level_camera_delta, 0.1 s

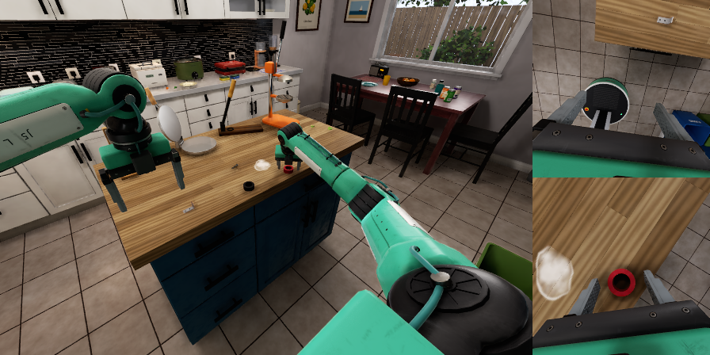R 99 536 829, 6 91 40, 99 -1 -13, 72. L -243 311 374, 0 100 0, 79 0 61, 110. Camera 560, 0 58 81, 100 0 0

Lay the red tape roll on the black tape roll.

R500504500500500500500 L500500500500500500500
